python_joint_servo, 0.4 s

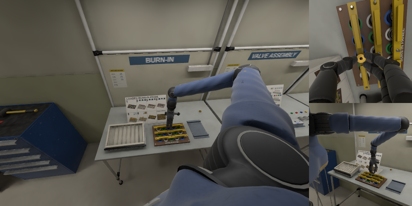R joints 88 74 -117 110 -63 -10 -13, 561 -555 81, -1 0 -100, -73 69 1, 15, tips 0 -20 177, 15 18 178, -15 18 178. Torso joints 922. Base. Camera 123 -61 888, 62 -45 -64, -59 -81 0
arm.servo_j([1.528, 1.299, -2.039, 1.916, -1.094, -0.176, -0.235])
arm.gripper.move(0.015)
arm.move_thumb(0.000, -0.020, 0.177)
arm.move_index(0.015, 0.018, 0.178)
arm.move_middle(-0.015, 0.018, 0.178)
torso.move(0.922)
base.move(0.000, 0.000, 0.000)

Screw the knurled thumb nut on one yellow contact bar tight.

arm.servo_j([1.480, 1.310, -1.986, 1.915, -1.098, -0.182, 0.533])
arm.gripper.move(0.014)
arm.move_thumb(0.000, -0.020, 0.176)
arm.move_index(0.015, 0.017, 0.178)
